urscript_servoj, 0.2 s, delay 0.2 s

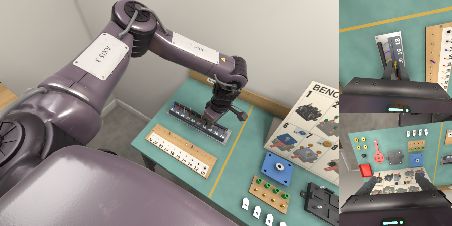R joints -25 140 23 98 -70 42 127, 482 -353 322, 0 0 -100, 0 100 0, 110. L joints 96 21 -118 85 -64 7 -130, 513 99 56, 0 0 -100, -97 24 0, 17. Torso joints 821. Base. Head 35 54. Camera 116 40 642, 47 33 -81, 57 -82 0
servoj([-0.4310, 2.4412, 0.4055, 1.7142, -1.2254, 0.7279, 2.2207]) # right
rq_move(0) # right
servoj([1.6671, 0.3598, -2.0575, 1.4786, -1.1209, 0.1288, -2.2611]) # left
rq_move(216) # left
set_torso([0.821])
set_base([0.000, 0.000, 0.0000])
set_head([0.6097, 0.9488])

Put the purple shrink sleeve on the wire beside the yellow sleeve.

servoj([-0.4297, 2.4404, 0.4055, 1.7155, -1.2258, 0.7274, 2.2211]) # right
servoj([1.7361, 0.3878, -2.0223, 1.5360, -1.1810, 0.1645, -2.2413]) # left
set_base([0.000, 0.000, -0.0002])
set_head([0.6075, 0.9488])
